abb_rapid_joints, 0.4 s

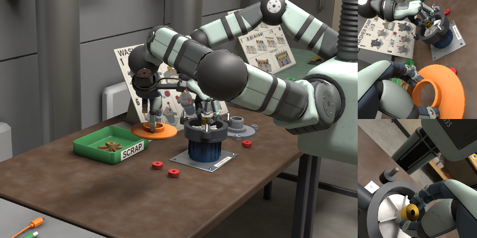R joints 126 -8 29 73 -23 -86 -120, 430 9 119, 0 -1 -100, -99 14 0, 26, tips 13 20 104, 20 59 105, 5 58 105, -9 33 55. L joints 158 67 36 113 51 -36 -96, 427 275 176, -1 0 -100, -47 88 0, 45, tips 13 -9 105, 20 -67 106, 5 -67 105, -9 -36 47. Torso joints 658. Base. Camera -331 1405 643, 49 -81 -32, -85 -53 3
T_ROB_R: MoveAbsJ [125.9,-7.6,29.0,72.5,-23.5,-85.8,-120.1], vmax, fine, tool0;
T_ROB_R: g_MoveTo 25.9;
T_ROB_R: Set_thumb [13.0,19.9,104.1];
T_ROB_R: Set_index [19.7,59.0,104.9];
T_ROB_R: Set_middle [5.3,57.7,105.4];
T_ROB_R: Set_ring [-8.6,33.3,55.1];
T_ROB_L: MoveAbsJ [157.7,66.5,36.0,112.8,51.3,-36.2,-96.5], vmax, fine, tool0;
T_ROB_L: g_MoveTo 45.3;
T_ROB_L: Set_thumb [13.4,-9.3,104.6];
T_ROB_L: Set_index [20.3,-66.9,105.8];
T_ROB_L: Set_middle [5.2,-67.5,104.8];
T_ROB_L: Set_ring [-9.1,-36.0,46.7];
Set_torso [658.3];
Set_base [0.0,0.0,0.0];

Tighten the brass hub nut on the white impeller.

T_ROB_R: MoveAbsJ [125.7,-8.3,28.6,71.7,-24.3,-87.2,-121.3], vmax, fine, tool0;
T_ROB_R: g_MoveTo 20.0;
T_ROB_R: Set_thumb [13.0,22.8,104.6];
T_ROB_R: Set_index [19.7,55.6,104.9];
T_ROB_R: Set_middle [5.3,56.2,104.6];
T_ROB_R: Set_ring [-8.5,33.3,54.7];
T_ROB_L: MoveAbsJ [157.7,66.4,36.0,112.8,51.3,-36.3,-96.4], vmax, fine, tool0;
T_ROB_L: g_MoveTo 30.3;
T_ROB_L: Set_thumb [14.5,-25.3,102.6];
T_ROB_L: Set_index [19.5,-59.1,104.9];
T_ROB_L: Set_middle [5.2,-59.8,103.0];
T_ROB_L: Set_ring [-8.6,-35.5,47.1];
Set_base [-0.1,0.1,0.0];
